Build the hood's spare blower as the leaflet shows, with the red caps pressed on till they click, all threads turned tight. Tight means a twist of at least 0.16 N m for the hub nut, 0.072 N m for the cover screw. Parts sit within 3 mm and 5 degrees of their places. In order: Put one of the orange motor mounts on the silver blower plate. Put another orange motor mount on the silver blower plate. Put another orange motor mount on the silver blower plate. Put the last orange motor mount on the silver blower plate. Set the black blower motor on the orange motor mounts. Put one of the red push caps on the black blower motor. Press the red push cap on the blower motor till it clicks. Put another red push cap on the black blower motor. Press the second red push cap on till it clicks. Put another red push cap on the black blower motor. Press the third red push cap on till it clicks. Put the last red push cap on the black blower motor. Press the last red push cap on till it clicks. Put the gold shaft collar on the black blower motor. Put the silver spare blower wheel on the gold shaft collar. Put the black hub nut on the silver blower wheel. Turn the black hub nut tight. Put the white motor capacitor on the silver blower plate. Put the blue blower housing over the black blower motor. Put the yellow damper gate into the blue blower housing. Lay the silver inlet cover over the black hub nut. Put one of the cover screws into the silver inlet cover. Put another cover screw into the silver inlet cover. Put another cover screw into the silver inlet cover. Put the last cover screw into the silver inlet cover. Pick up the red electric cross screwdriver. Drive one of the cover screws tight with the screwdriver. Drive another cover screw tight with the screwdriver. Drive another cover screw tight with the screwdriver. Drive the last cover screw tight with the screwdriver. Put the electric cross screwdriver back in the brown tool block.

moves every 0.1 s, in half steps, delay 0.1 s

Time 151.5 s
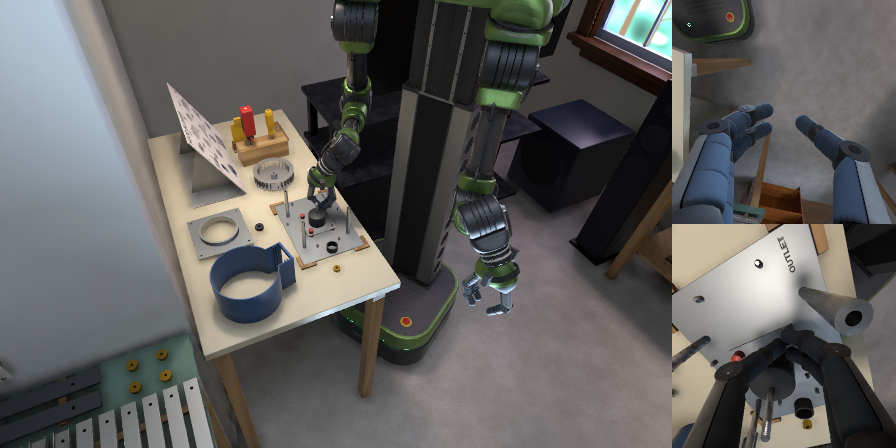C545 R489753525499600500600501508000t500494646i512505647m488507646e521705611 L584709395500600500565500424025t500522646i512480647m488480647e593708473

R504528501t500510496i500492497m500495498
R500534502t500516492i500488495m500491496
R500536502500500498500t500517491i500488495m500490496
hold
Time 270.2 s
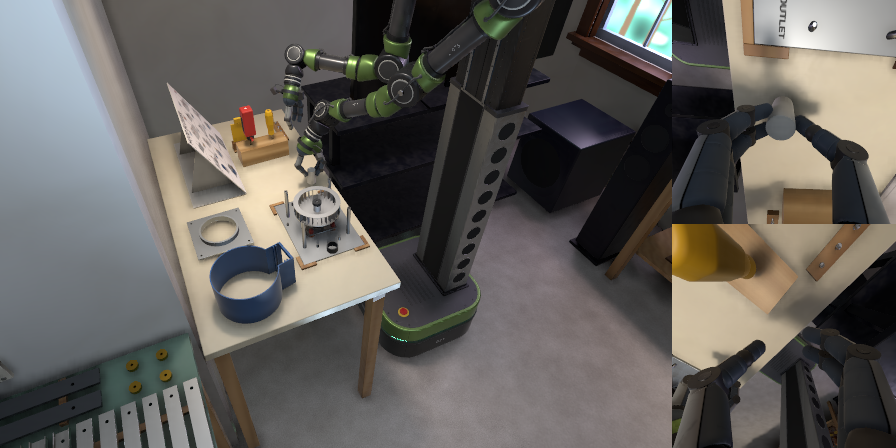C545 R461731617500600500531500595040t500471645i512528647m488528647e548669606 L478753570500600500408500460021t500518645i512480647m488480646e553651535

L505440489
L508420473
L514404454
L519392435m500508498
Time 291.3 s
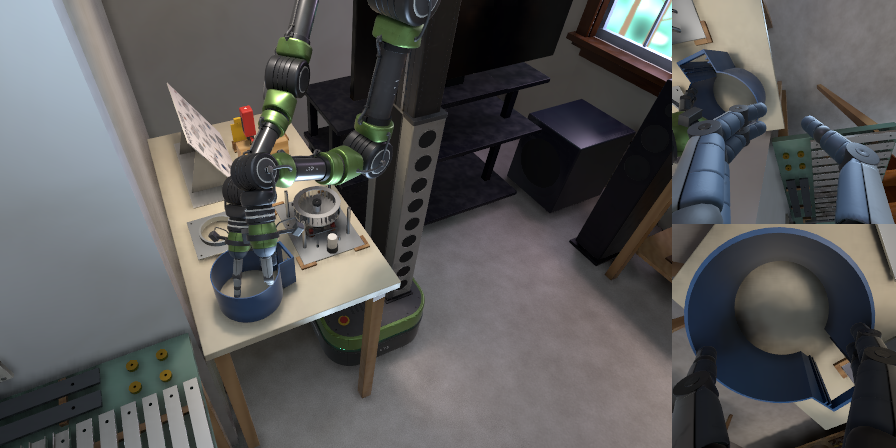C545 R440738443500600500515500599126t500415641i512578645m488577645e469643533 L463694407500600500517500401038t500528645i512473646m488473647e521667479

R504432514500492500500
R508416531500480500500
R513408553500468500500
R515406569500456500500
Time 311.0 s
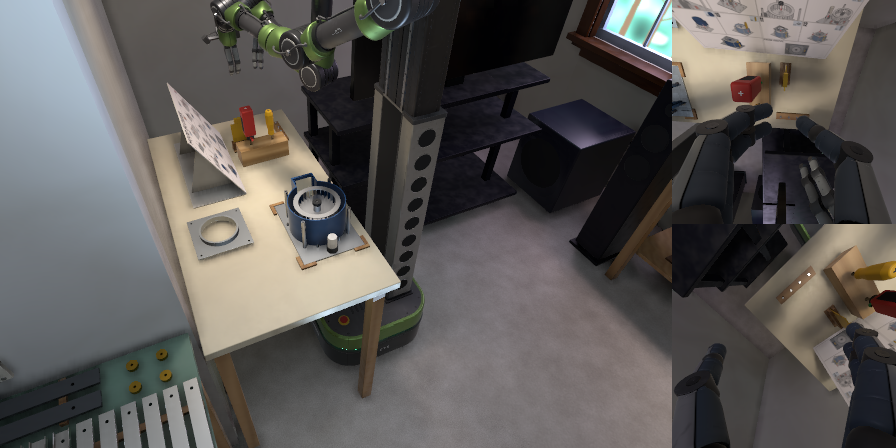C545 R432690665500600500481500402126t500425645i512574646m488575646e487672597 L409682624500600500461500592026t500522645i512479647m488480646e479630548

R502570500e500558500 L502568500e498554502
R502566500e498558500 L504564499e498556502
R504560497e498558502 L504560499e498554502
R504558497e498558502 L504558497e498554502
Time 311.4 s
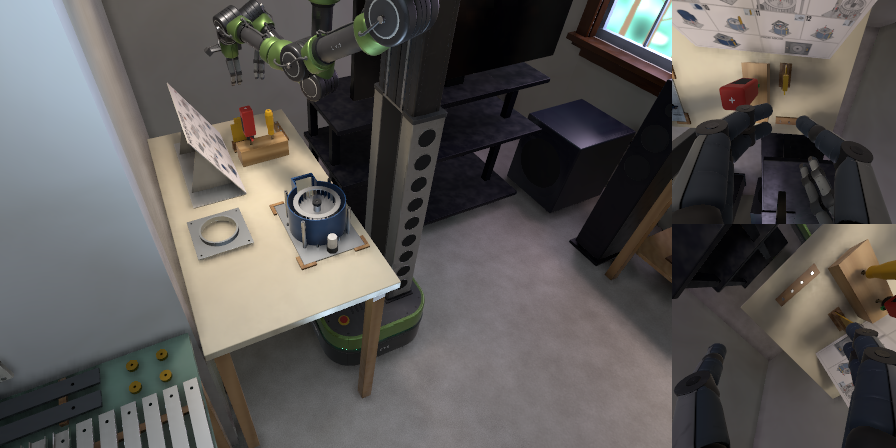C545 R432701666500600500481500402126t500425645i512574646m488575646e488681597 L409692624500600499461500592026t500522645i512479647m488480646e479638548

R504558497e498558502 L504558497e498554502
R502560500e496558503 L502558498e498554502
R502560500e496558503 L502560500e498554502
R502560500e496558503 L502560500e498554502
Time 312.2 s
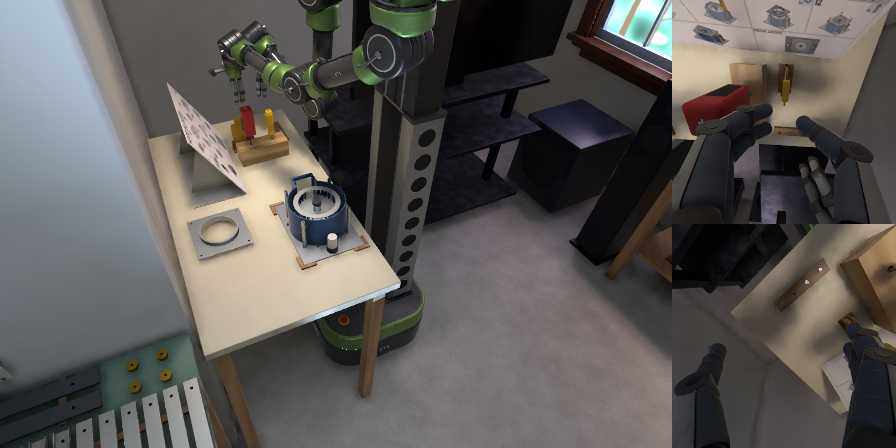C545 R432719666500600500481500402126t500425645i512574646m488575646e488699597 L409710624500600500461500592026t500522645i512479647m488480646e479657548

R504558497e496558503 L504558497e498556502
R502554498e495558505 L502554498e498554502
R502546498e493558507 L502546500e498554502
R502534500e491546507 L502534500e498542502
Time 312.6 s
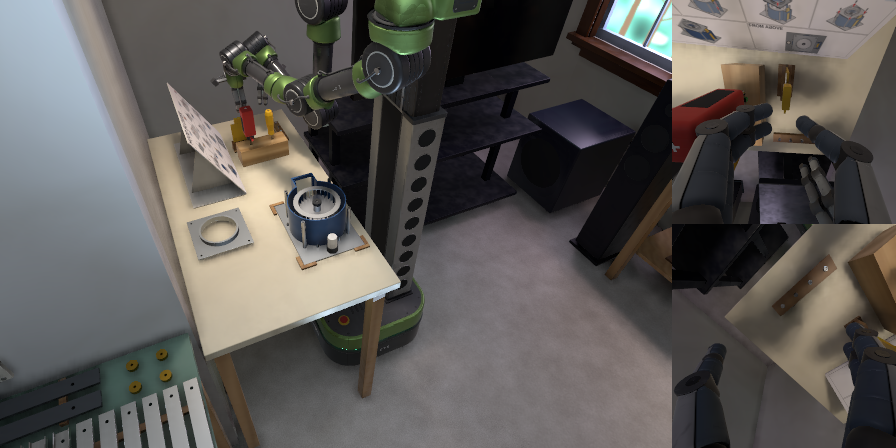C545 R432728665500600500481500402126t500425645i512574646m488575646e488708597 L410719624500600499461500592026t500522645i512479647m488480646e479666548

hold
hold
hold
hold
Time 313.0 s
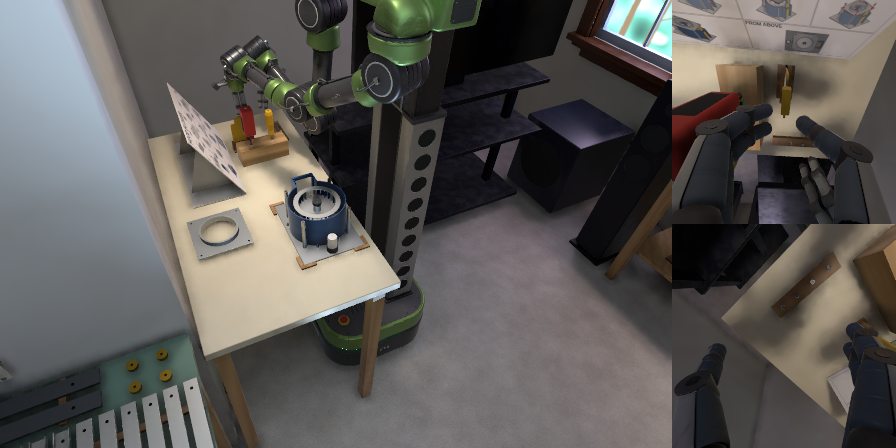C545 R432731666500600500481500402126t500425645i512574646m488575646e487714597 L409722624500600500461500592026t500522645i512479647m488480646e479672548

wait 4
L498510498500498500500
L494522497
L487538496502496500500
L487548496
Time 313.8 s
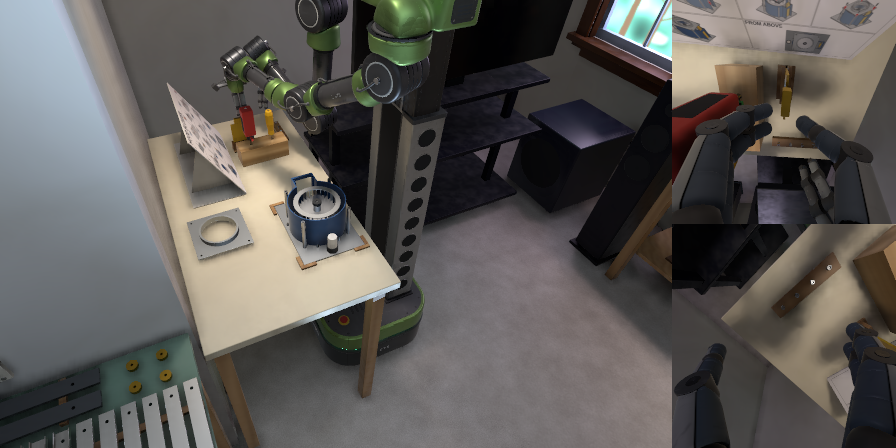C545 R432731666500600500481500402126t500425645i512574646m488575646e487714597 L409724624500600499460501592026t500522645i512479647m488480646e479671548

L489548495
L496542497
hold
L502514498
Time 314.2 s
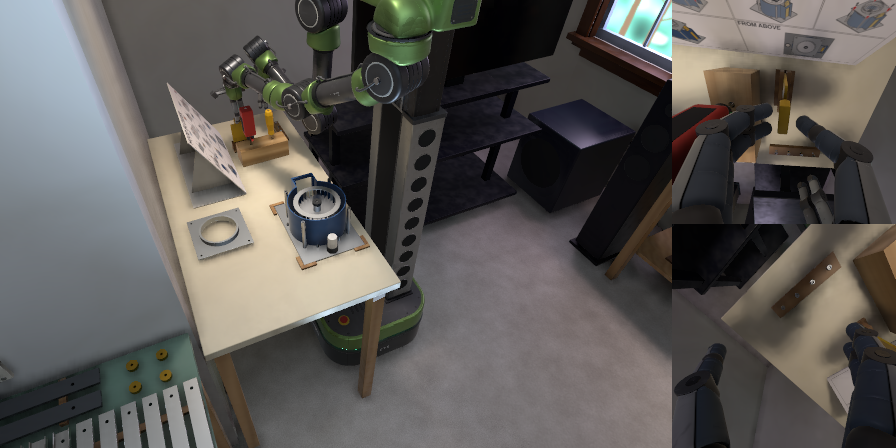C545 R432731666500600500481500402126t500425645i512574646m488575646e487714597 L407731624500600500459500591026t500522645i512479647m488480646e477669548

hold
hold
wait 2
Lt500496500i500505500m500505500
hold
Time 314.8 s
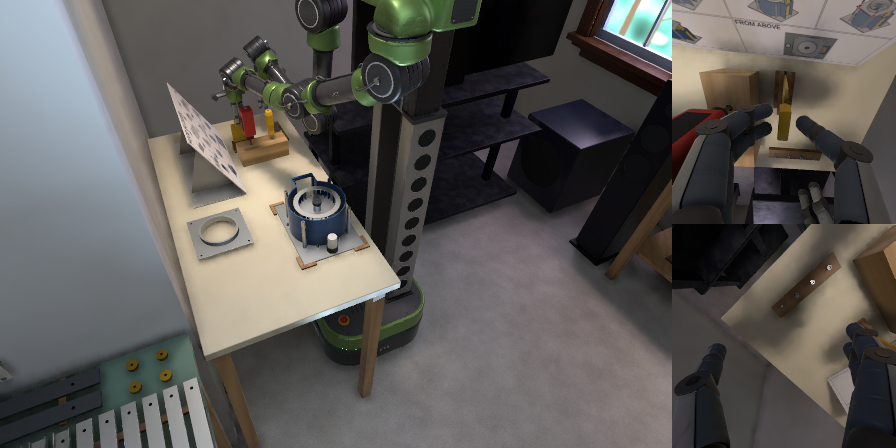C545 R432731666500600500481500402126t500425645i512574646m488575646e487714597 L407732624500600500459500591026t500522645i512479647m488480646e477669548

Lt500496500i500505500m500505500
Lt500496500i500505500m500505500
Lt500496500i500505500m500505500
Lt500496500i500505500m500505500
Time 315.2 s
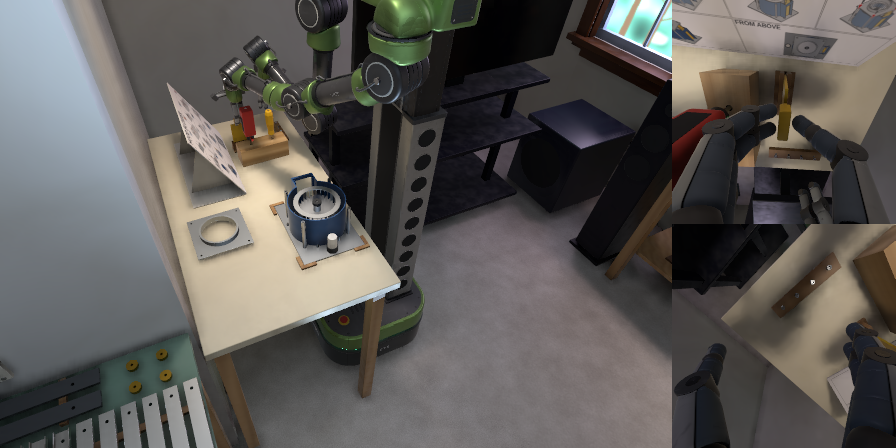C545 R432731666500600500481500402126t500425645i512574646m488575646e487714597 L407732624500600500459500591015t500517645i512485647m488485647e477669548

Lt500496500i500505500m500505500
Lt500501500i500505500m500501500
Lt500495498i500504498m500504498
Lt500488495i500508496m500508496
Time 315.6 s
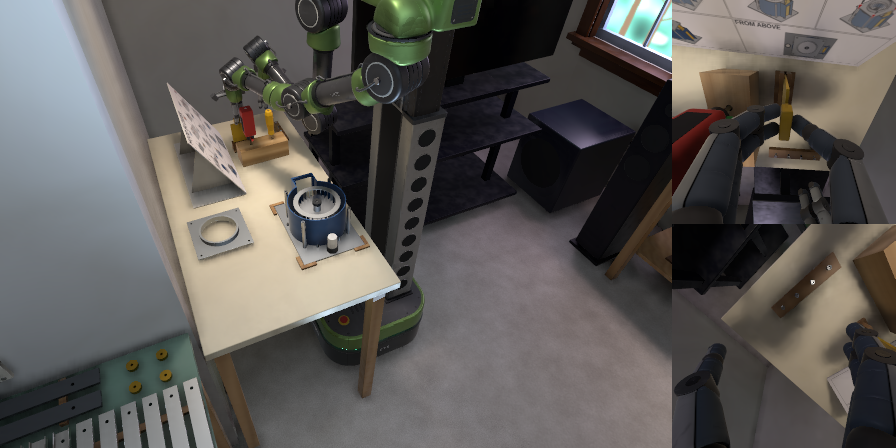C545 R432731666500600500481500402126t500425645i512574646m488575646e487714597 L407732624500600500459500591010t500515646i512489647m488489647e477669548

Lt500483493i500511495m500511495
Li500511495
Li500512495m500512495
hold
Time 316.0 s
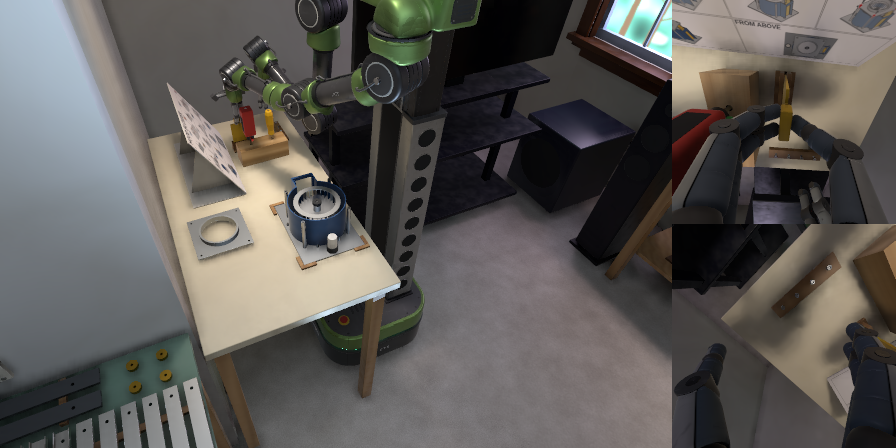C545 R432731666500600500481500402126t500425645i512574646m488575646e487714597 L407732624500600500459500591007t500513645i512490647m488490646e477669548

hold
R502498498 L502498500
R502490498e498488502 L502490500e496482503
R502476500e498476502 L504476499e496468503
R502462500e498458502 L504460499e498452502
R504448499e496448503 L504446499e498442502
R504436499e495442505 L504434497e498438502
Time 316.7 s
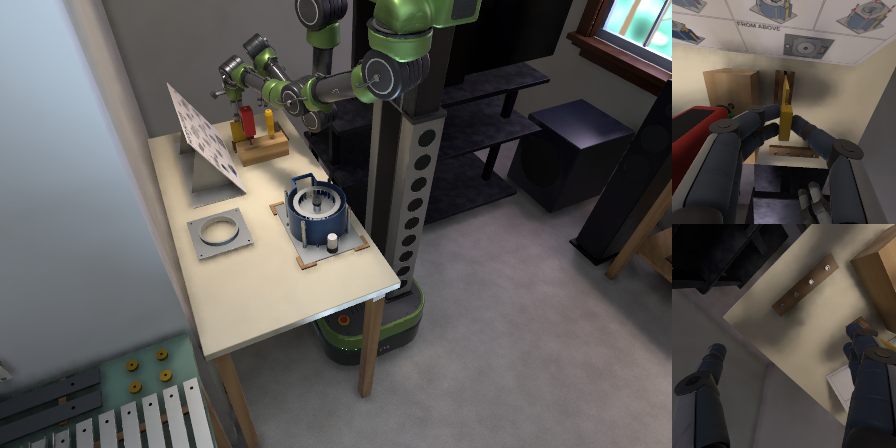C545 R432728666500600500481500402126t500425645i512574646m488575646e487711597 L407729624500600500459500591007t500513645i512490647m488490646e477666548

R504430499e493440507 L504430497e498436502
R502430500e493440507 L502430498e498436502
R502434498e495440505 L504436497e498436502
R502438498e496440503 L504440497e498434502
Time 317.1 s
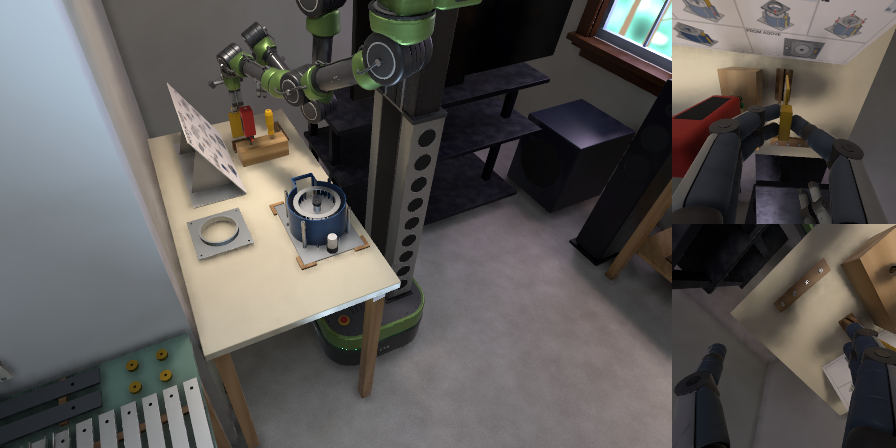C545 R432717666500600500481500402126t500425645i512574646m488575646e487702598 L407719624500600500459500591007t500513645i512490647m488490646e477657548

R502440498e496438503 L504440497e498432502
R504440499e496438503 L504438497e496432503
R504440499e496438503 L504438499e496432503
R504442499e496440503 L504440499e496432503
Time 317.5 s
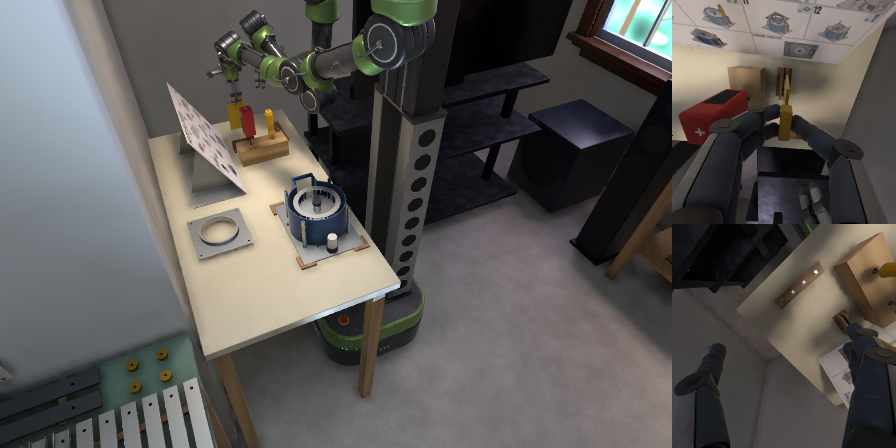C545 R432708665500600500481500402126t500425645i512574646m488575646e486692598 L407709624500600500459500591007t500513645i512490647m488490646e477648548

R502440500e496440503 L502440500e497432504
R502442500e496440503 L502442498e496434503
R502440498e496440503 L502440498e496434503
R502440498e496440503 L504442497e498434502
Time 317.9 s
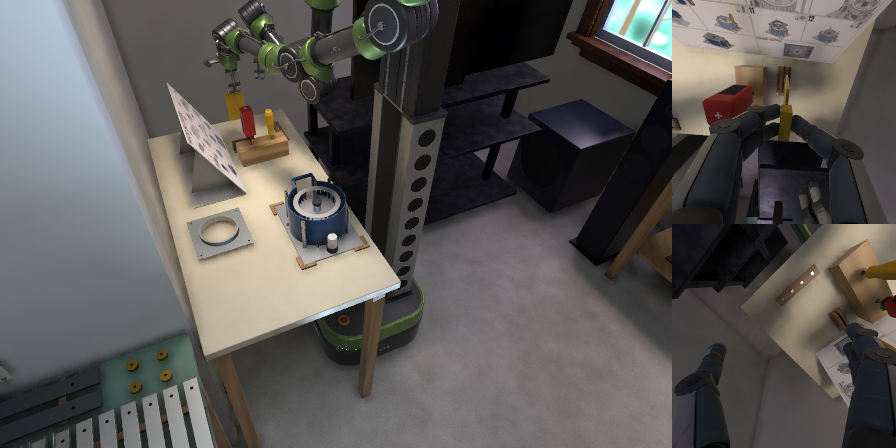C545 R432698666500600500481500402126t500425645i512574646m488575646e486683598 L407699624500600500459500591007t500513645i512490647m488490646e477638548

R504442497e498440502 L504442497e498434502
R504450499e500440500 L504450499e497432504
R504464499e502450500 L504462499e497442504
R502478500 L504476499
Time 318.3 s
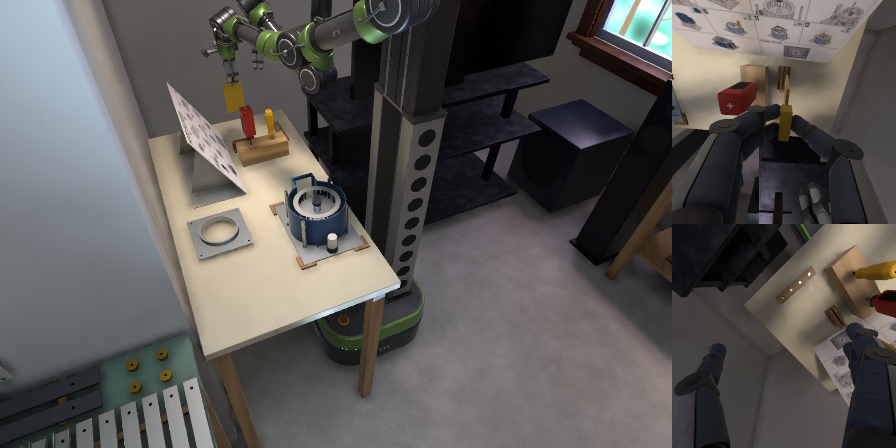C545 R432689665500600500481500402126t500425645i512574646m488575646e487673598 L407690624500600500459500591007t500513645i512490647m488490646e477628548

hold
hold
hold
hold
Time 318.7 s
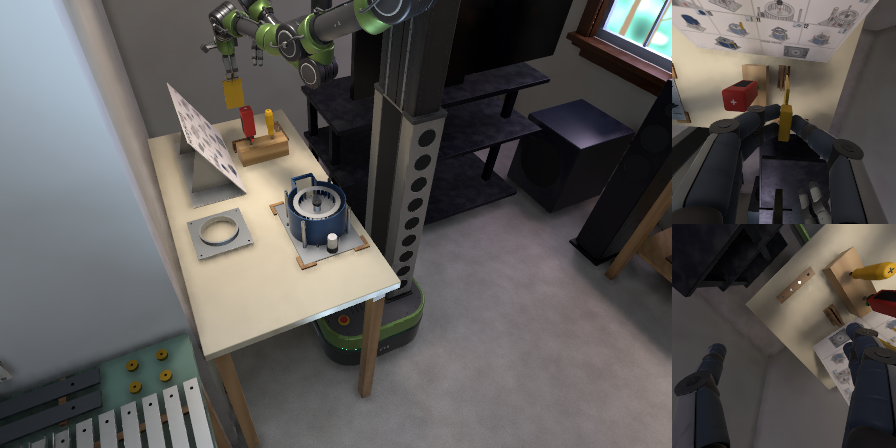C545 R432686666500600500481500402126t500425645i512574646m488575646e487669597 L407688624500600500459500591007t500513645i512490647m488490646e477624548

L504486497
L503470496
L507440491
L509416481
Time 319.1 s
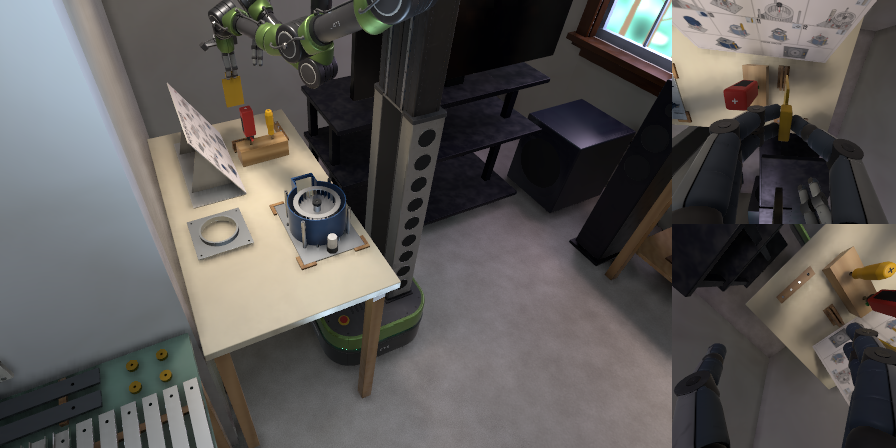C545 R432686666500600500481500402126t500425645i512574646m488575646e487669597 L407685624500600500459500591007t500513645i512490647m488490646e477625548

L519398459
L525396434
R504500497 L538414404
L545438383
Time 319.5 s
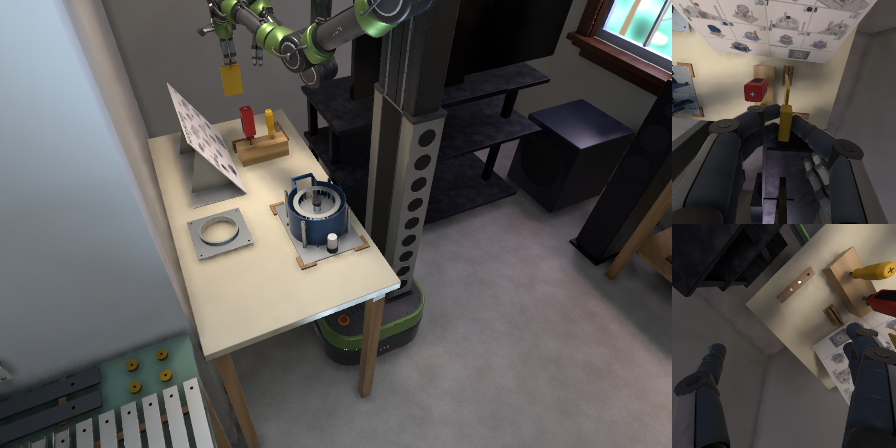C545 R432686666500600500481500402126t500425645i512574646m488575646e487669597 L409670618500600501459499591007t500513645i512490647m488490646e479631545

L551466368
L552484364
L556500363
L560508365
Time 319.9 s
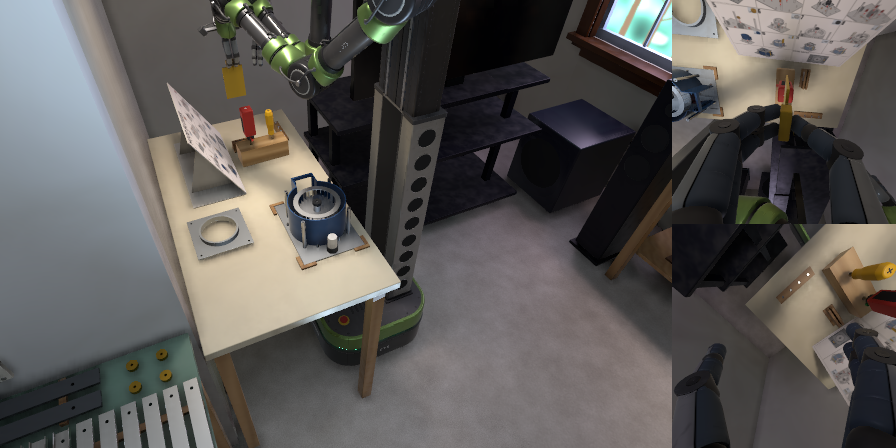C545 R432686665500600500481500402126t500425645i512574646m488575646e487669597 L416664598499600501459499591007t500513645i512490647m488490646e485643534

L569518368
L578526374
L585536382
L592546391498502498500
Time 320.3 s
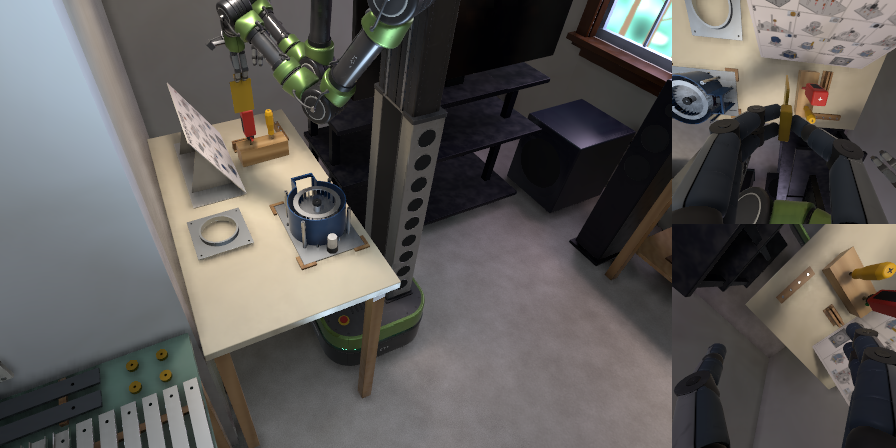C545 R432686665500600500481500402126t500425645i512574646m488575646e487669597 L426666578499600501459499591007t500513645i512490647m488490646e494655521

L598554402
L603562409
L606564417
L608566421
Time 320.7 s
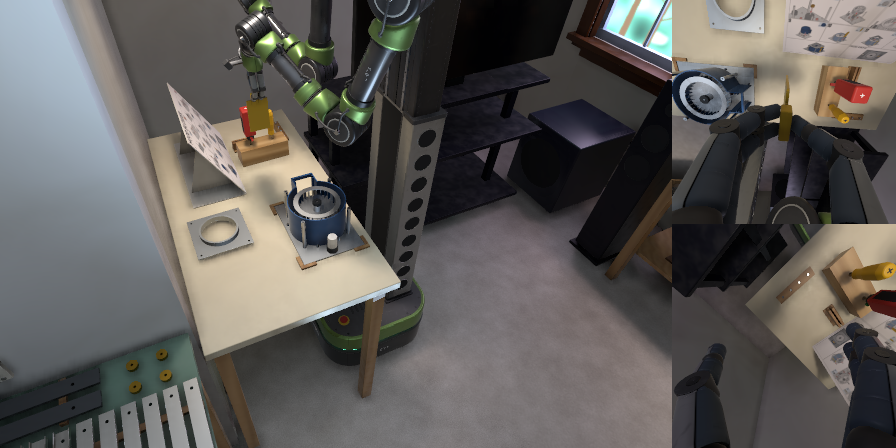C545 R432686665500600500481500402126t500425645i512574646m488575646e487669597 L441674562500600501459499591007t500513645i512490647m488490646e509664509

L611568423
L611568423
L609568423
L607568425
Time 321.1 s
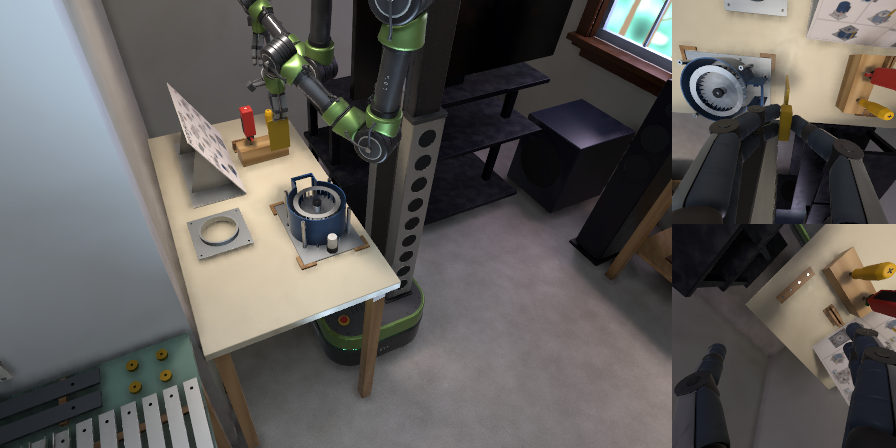C545 R432686665500600500481500402126t500425645i512574646m488575646e487669597 L458685550500600500460500591007t500513645i512490647m488490646e529669497

L596572433
L581576445
L553568463
L531556478
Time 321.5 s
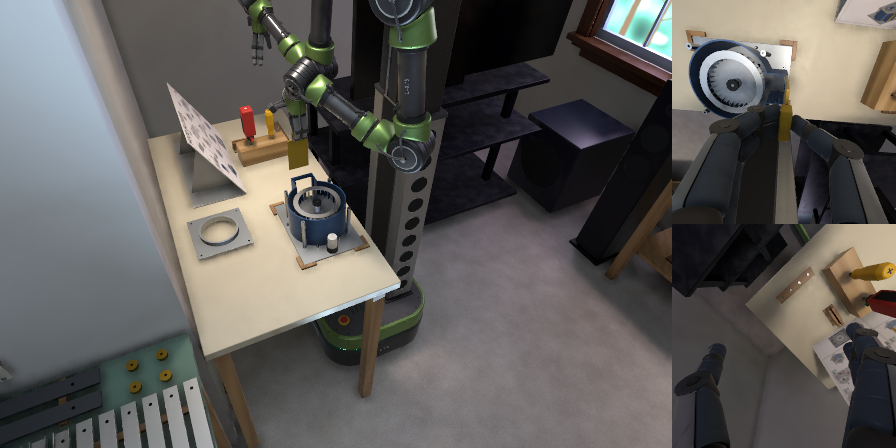C545 R432686665500600500481500402126t500425645i512574646m488575646e487669598 L472696540500600500459500591007t500513645i512490647m488490646e549668485

L513536490
hold
hold
hold
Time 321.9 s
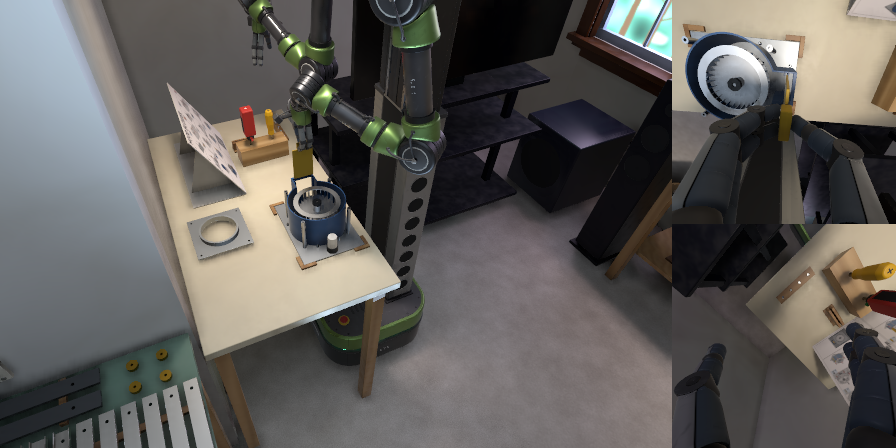C545 R432686665500600500481500402126t500425645i512574646m488575646e487669597 L474701538500600500460500591007t500513645i512490647m488490646e556667482

hold
L500504500498500498500
L498506500
L498506500496500499500
L498504500
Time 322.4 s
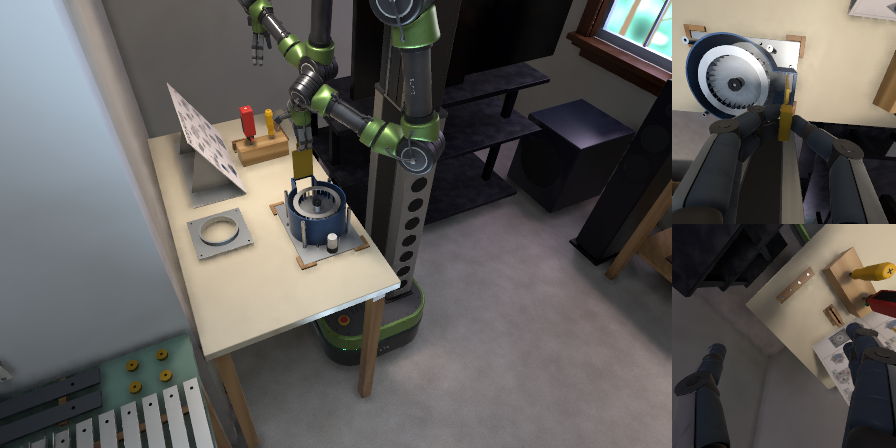C545 R432686665500600500481500402126t500425645i512574646m488575646e487669597 L474702538501600499459501591007t500513645i512490647m488490646e555667482

L500502500
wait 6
L500502500
hold
hold
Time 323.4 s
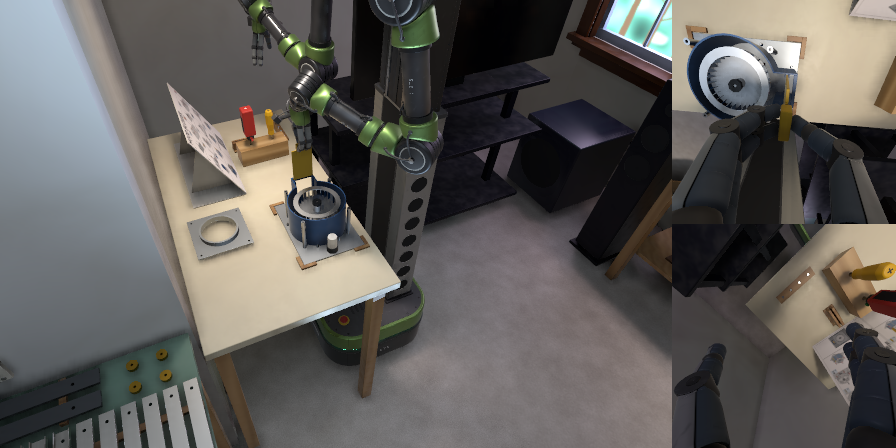C545 R432686665500600500481500402126t500425645i512574646m488575646e487669597 L474702538501600498460502591007t500513645i512490647m488490646e554667483

hold
hold
L504500499502498500500
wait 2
L502504500500500500500i500513494m500511496
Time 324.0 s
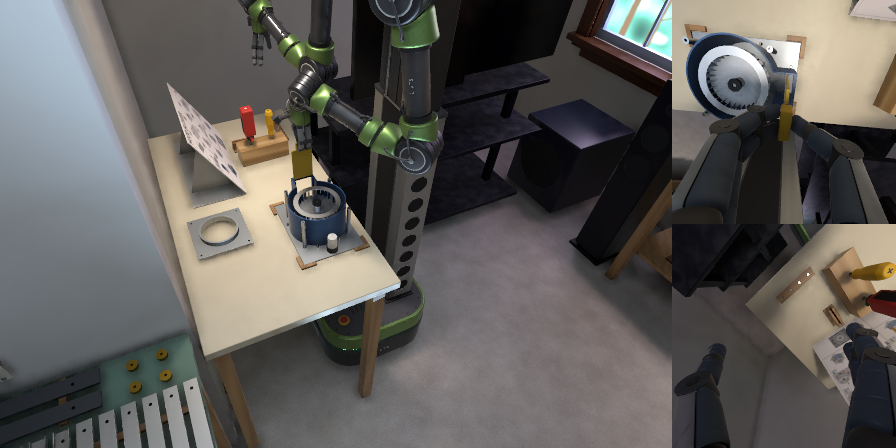C545 R432686665500600500481500402126t500425645i512574646m488575646e487669597 L474702538501600499459502591007t500513645i512490647m488490646e554667483

L502510500
L502512500
L502514500
hold
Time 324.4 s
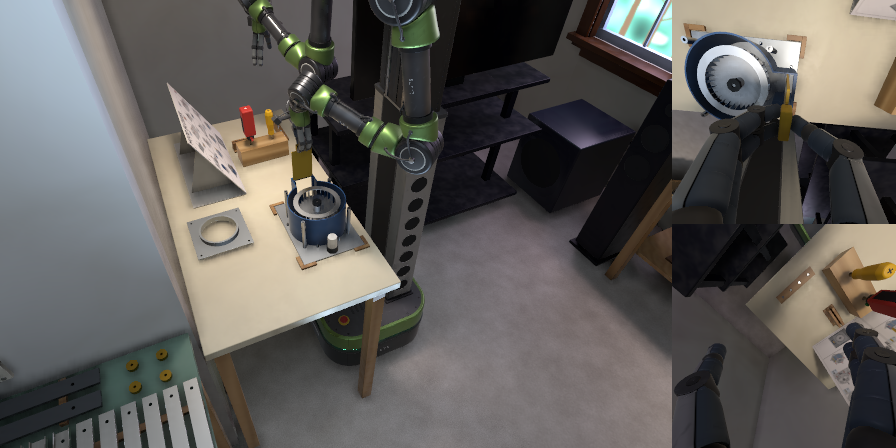C545 R432686665500600500481500402126t500425645i512574646m488575646e487669597 L474703538501600498459502591007t500513645i512490646m488489647e554667483

hold
hold
hold
L502512500
L502524500
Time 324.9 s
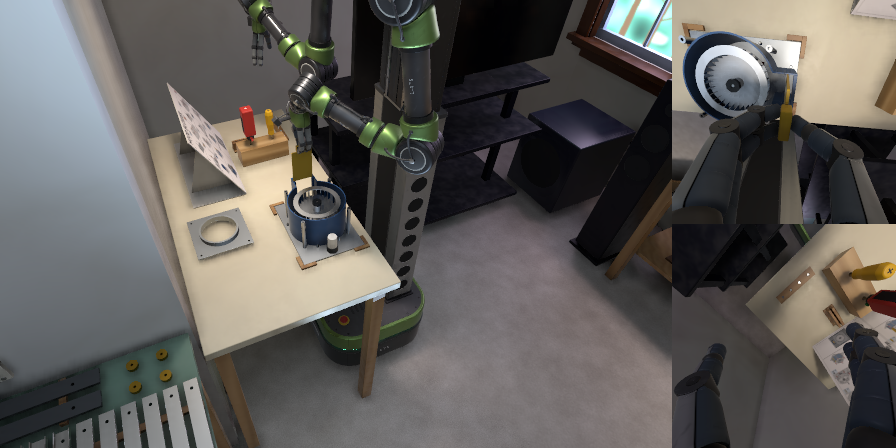C545 R432686665500600500481500402126t500425645i512574646m488575646e487669597 L474704538501600499459502591007t500513645i512490646m488489647e554667483

L502540500
L504554497
L505568495i500512496m500512495
L504568497
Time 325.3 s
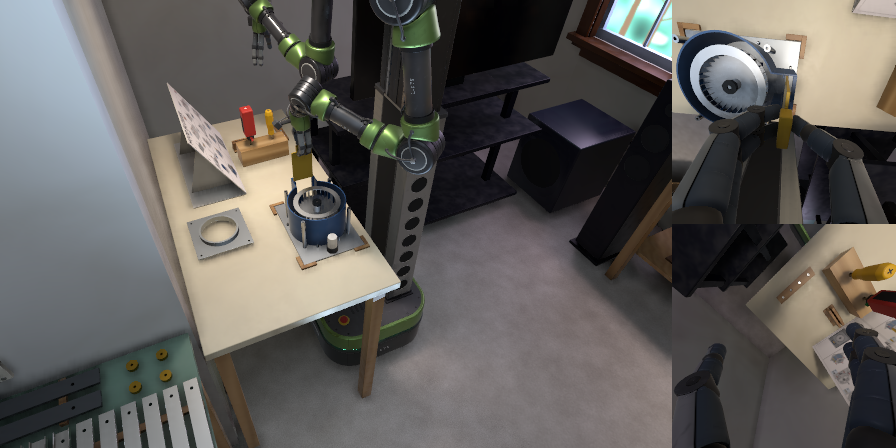C545 R432686665500600500481500402126t500425645i512574646m488575646e487669597 L474709539501600498459502591000t500509643i512493645m488492646e555667482

L502558498m500510496
L502556500i500509496
L502556500
L502556500
